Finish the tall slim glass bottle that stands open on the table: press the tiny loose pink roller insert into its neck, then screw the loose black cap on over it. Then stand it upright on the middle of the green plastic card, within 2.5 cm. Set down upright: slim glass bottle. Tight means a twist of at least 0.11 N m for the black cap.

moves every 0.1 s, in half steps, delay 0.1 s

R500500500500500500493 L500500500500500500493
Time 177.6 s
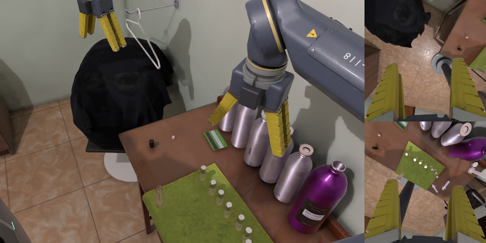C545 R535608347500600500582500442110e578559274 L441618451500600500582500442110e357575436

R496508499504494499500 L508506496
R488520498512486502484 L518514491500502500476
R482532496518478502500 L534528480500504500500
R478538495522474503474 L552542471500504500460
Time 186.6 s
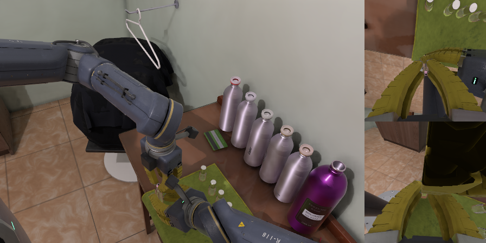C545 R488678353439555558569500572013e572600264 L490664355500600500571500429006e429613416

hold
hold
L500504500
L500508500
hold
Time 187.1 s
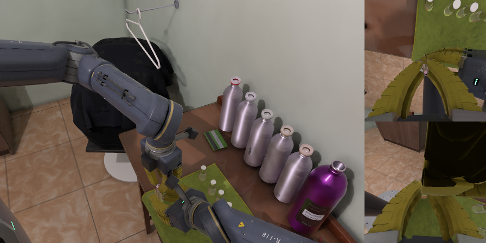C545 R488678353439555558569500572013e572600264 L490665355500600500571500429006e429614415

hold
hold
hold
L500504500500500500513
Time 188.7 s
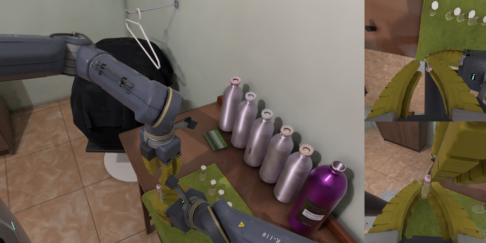C545 R488678353439555558569500572013e572600264 L490658361500600500571500429021e428609419

L482508604e425502530
L482512606e427504524
L482512606e430502521
L482512606e436502517
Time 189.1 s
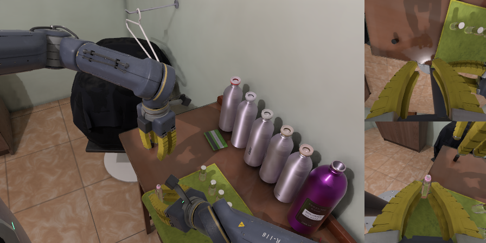C545 R488678353439555558569500572013e572600264 L485660385500600499571499429033e410608426

L483522602e440508510
L485536596e449518502
L486554580e458530492
L490566562e470538484
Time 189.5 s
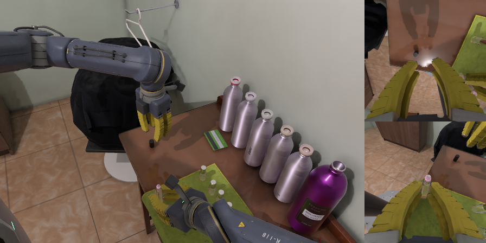C545 R488678353439555558569500572013e572600264 L482665403500600499571500429033e400610427

L494564538e481538481
L498548520
L500526506
L500512500
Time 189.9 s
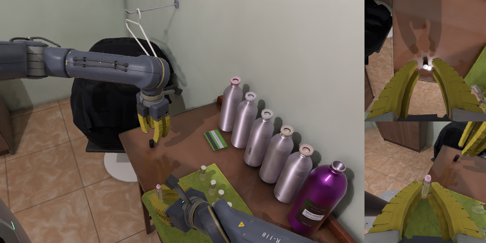C545 R488678353439555558569500572013e572600264 L481677410500600499571500429033e396617424

hold
hold
hold
L500510500
L500524500
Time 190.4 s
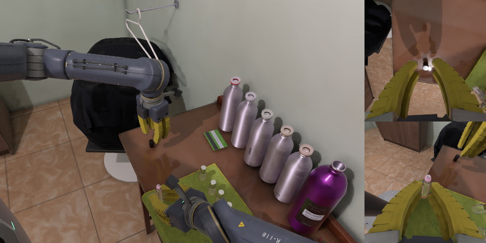C545 R488678353439555558569500572013e572600264 L481678410500600500571500429033e395618423

L500532500
L500532500
L500528500
L500524500
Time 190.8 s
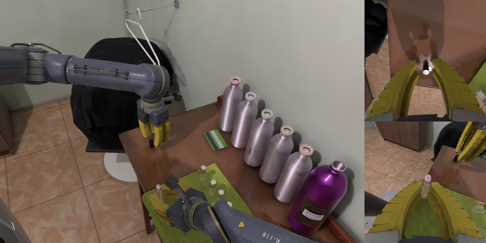C545 R488678353439555558569500572013e572600264 L481683410500600500571500429033e395621421

L500514500
L500506500502500501500
hold
L500500500500500500467
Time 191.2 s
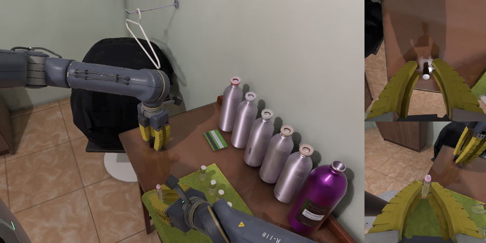C545 R488678353439555558569500572013e572600264 L481687410500600500571500429033e395622420

hold
L500500500
hold
hold
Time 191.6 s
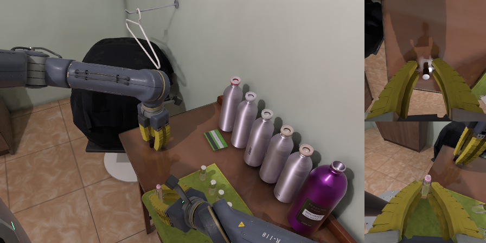C545 R488678353439555558569500572013e572600264 L481687410500600500571500429029e395622420

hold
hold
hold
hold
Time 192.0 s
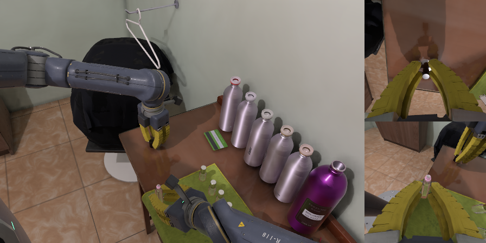C545 R488678353439555558569500572013e572600264 L481686410500600500571500429014e395622420

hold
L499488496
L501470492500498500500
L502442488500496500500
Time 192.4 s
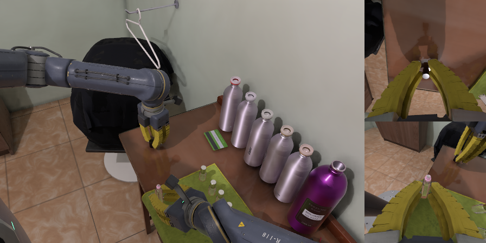C545 R488678353439555558569500572013e572600264 L481684409500600500571500429013e395621421

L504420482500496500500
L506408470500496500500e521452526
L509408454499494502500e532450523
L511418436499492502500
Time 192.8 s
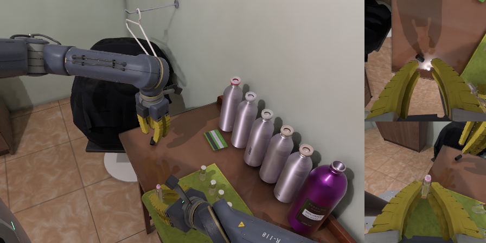C545 R488678353439555558569500572013e572600264 L482668404501600501573500432029e399611426

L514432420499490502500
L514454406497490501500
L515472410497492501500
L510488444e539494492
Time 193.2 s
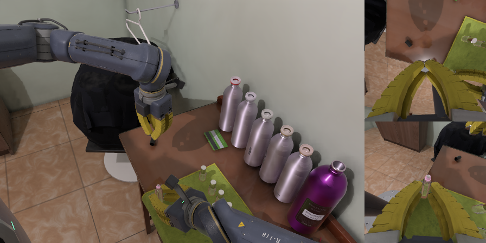C545 R488678353439555558569500572013e572600264 L484656387501600501577500437000e410604428

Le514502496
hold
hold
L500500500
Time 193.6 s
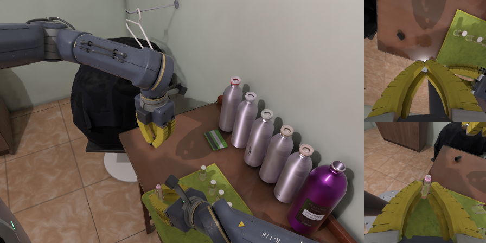C545 R488678353439555558569500572013e572600264 L485655383500600500578500437000e412604427

R500500500
L499500502500500500514
L498506512500494500508
L497514528500486500517
L491526552500476500500
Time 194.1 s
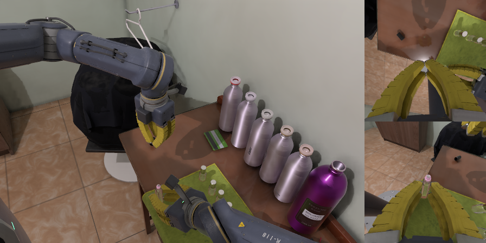C545 R488678353439555558569500572013e572600264 L485656385500600500580500440012e410604428

L487534570500468500512
L486540580500462500500e449520502
L487542582500460500500
L486544580500460500500
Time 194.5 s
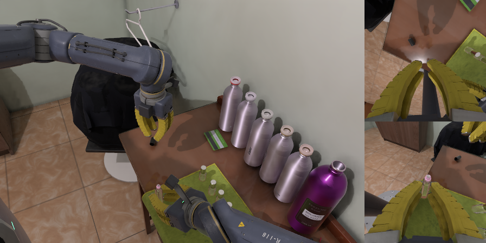C545 R488678353439555558569500572013e572600264 L483662397500600500590500457016e403606428

L486544575501462498500
L489552559501470498500
L492560544503480499500
L496556526502490501500
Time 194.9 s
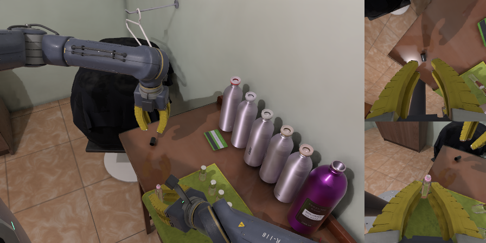C545 R488678353439555558569500572013e572600264 L480671412500600499598500482029e395610428

L499542510
L502522501
L501508498
hold
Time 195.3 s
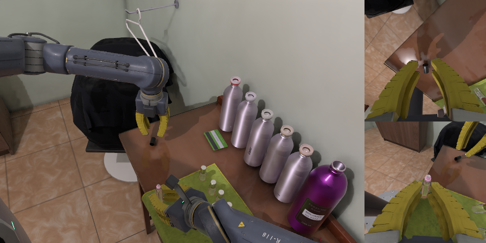C545 R488678353439555558569500572013e572600264 L480680416499600500599501487029e394614425

hold
L500512500e496514492
L498524499
L498530499
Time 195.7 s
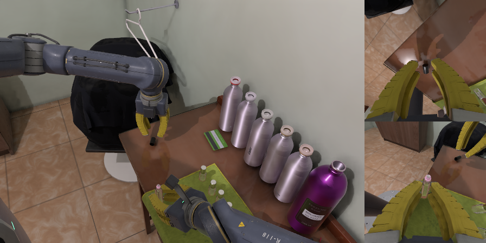C545 R488678353439555558569500572013e572600264 L479681416500600500599500486029e394615425

L500526500501500498500
L500524500
L500520500
L500512500
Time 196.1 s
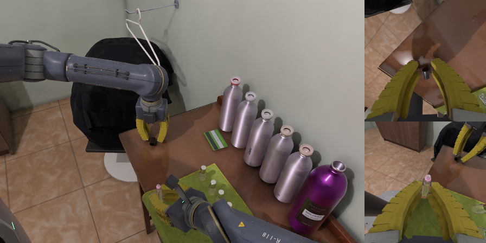C545 R488678353439555558569500572013e572600264 L479687416500600500599500487029e394619423

hold
L500502500500500500490
L500502500500500500482
hold
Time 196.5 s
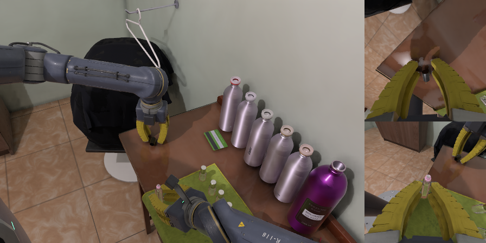C545 R488678353439555558569500572013e572600264 L479688416500600500599500486029e394620422

hold
hold
hold
hold
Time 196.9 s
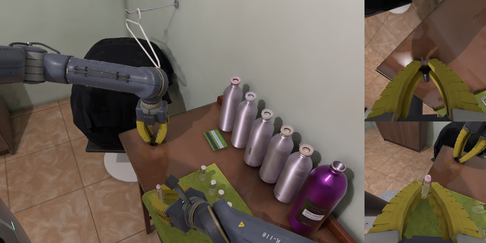C545 R488678353439555558569500572013e572600264 L479689416500600500599500486016e394620422

L500500500500500500494
hold
hold
L500484500503500499500
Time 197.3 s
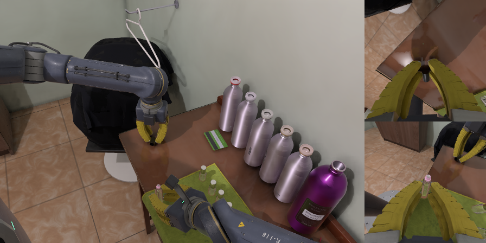C545 R488678353439555558569500572013e572600264 L479688416500600500599500486014e394620422

L501466498503502497500
L503440491511508491500
L504426482518514485500
L505430472521516482500
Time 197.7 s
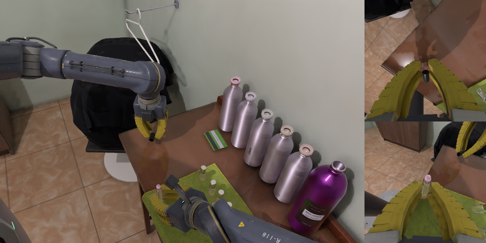C545 R488678353439555558569500572013e572600264 L480680415505600506598496482014e392617424

L504448468518516483500
L505464466519516481500
L505474466521518480500
L506480464524520478500
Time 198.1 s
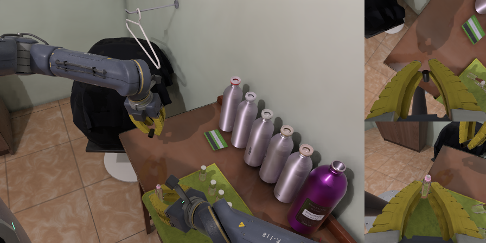C545 R488678353439555558569500572013e572600264 L481668407522595521594485468014e387616425

L507480460525520477500
L506482456525518477500
L506482456525518477500
L509482454525520477500
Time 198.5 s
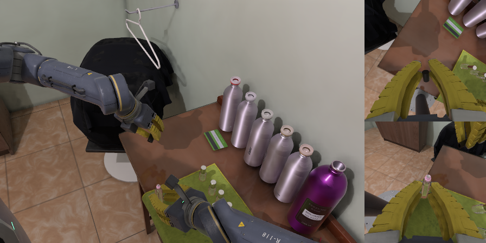C545 R488678353439555558569500572013e572600264 L482665399538587531586479454014e384620423

L508484452525520477500
L508484452525518477500
L506482451525518477500
L506482451525520477500
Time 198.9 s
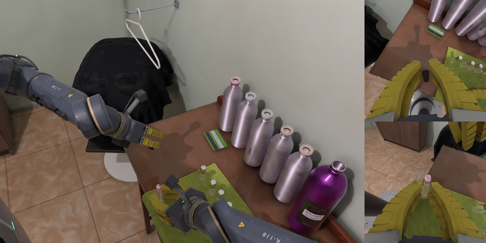C545 R488678353439555558569500572013e572600264 L484661390556573539575475439014e381626418

L506482451525520477500
L508482452525520477500
L508482452525518477500e494514487
L507482454525518477500
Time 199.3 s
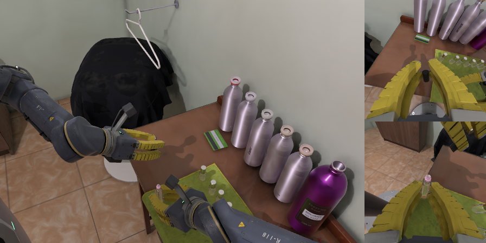C545 R488678353439555558569500572013e572600264 L485657380572555542561477425014e379632413

L506482451525520477500
L506482451525520477500
L506482451525520477500e503504497
L506482451525520477500e508500501
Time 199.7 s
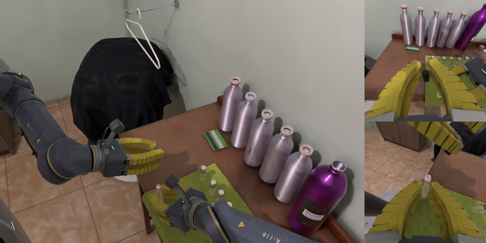C545 R488678353439555558569500572013e572600264 L487653368587532538545483412014e379635411

L506482451525520477500e512500502
L508482452523520476500
L507484454522520478500
L505490460521518480500
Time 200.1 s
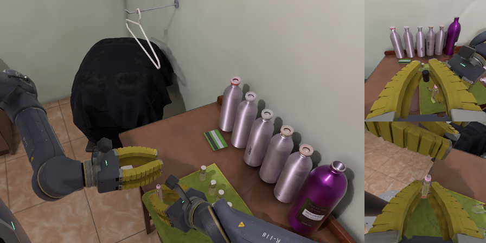C545 R488678353439555558569500572013e572600264 L488650359594513531532492406014e381635410

L503500465521516482500
L502512475513510487500e513500500
L500522487
L501516496
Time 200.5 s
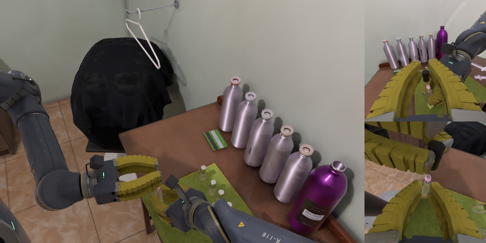C545 R488678353439555558569500572013e572600264 L488651353597500523523500403014e384636410

L501506498
hold
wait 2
L500510500
L500520500
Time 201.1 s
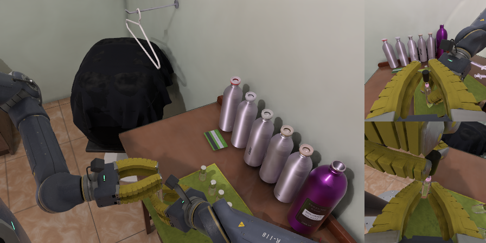C545 R488678353439555558569500572013e572600264 L488652352597500523523500403014e384636409

L500524500
L500522500
L500520500
L500516500
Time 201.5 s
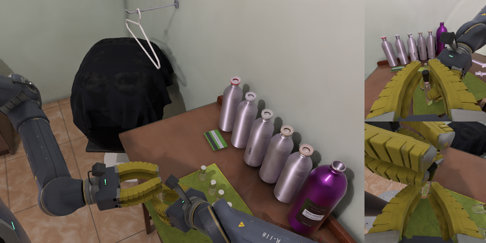C545 R488678353439555558569500572013e572600264 L488656352597500523523500403014e383637408

L500510500e506498502
hold
hold
hold
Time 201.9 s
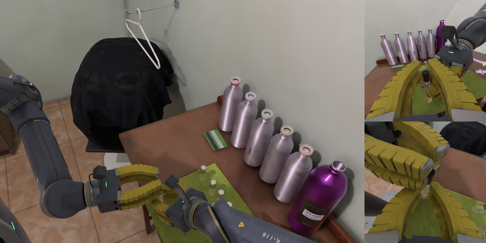C545 R488678353439554558569500572013e572600264 L488659352597500523523500403014e384638408

hold
hold
hold
L500500500500500500514
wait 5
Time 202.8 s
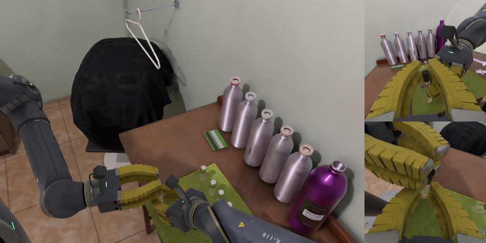C545 R488678353439555558569500572013e572600264 L488659352597500523523500403015e384638408

hold
hold
hold
L499492502497498508500
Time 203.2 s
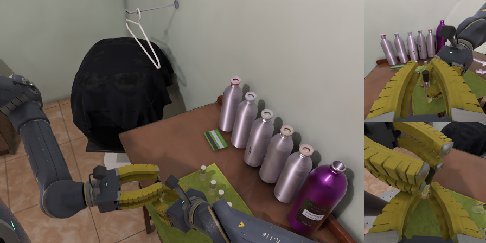C545 R488678353439555558569500572013e572600264 L488659352597500523523500403030e384638408

L501482503494496519500
L501478503489494528500
L502480501485494533500
L502488501484494535500e517500499
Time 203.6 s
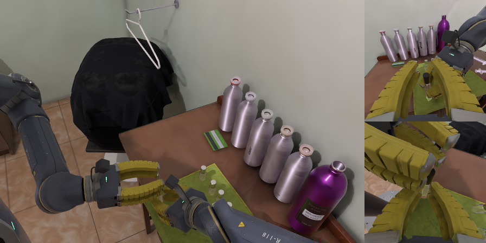C545 R488678353439555558569500572013e572600264 L489656353596512525525498403030e384637409

L504494501486494535500e526502498
L504500501486492535500e528506492
L502504501484492535500e529510489
L502504501484492535500
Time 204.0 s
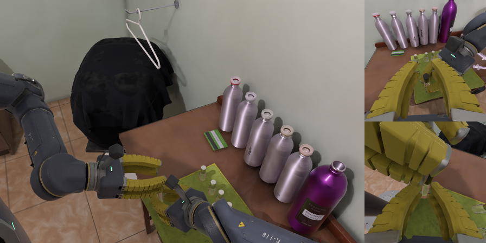C545 R488678353439555558569500572013e572600264 L489654353588539526531495405030e388637408

L503504503486492535500
L502504501486494535500
L502506501486494535500e544510483
L502506501484492535500e548508482
